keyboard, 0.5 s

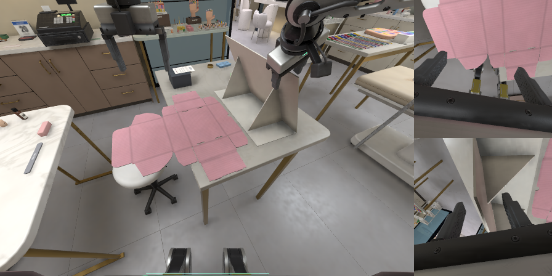R 227 191 400, 33 83 46, -81 50 -32, 60. L -167 159 397, 0 100 0, 100 0 0, 110. Base. Head 0 49. Camera 434, 0 75 66, 100 0 0

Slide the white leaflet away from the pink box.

R> x10
